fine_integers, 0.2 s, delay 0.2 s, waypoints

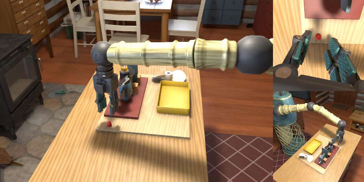R 1006 -375 101, 1 1 -100, -84 54 0, 42. Camera 1005 481 720, -11 -83 -54, -99 14 -2
100628,-37472,10112,-14949,27531,80,4166

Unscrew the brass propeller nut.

99163,-40214,19788,-10614,29535,93,4165
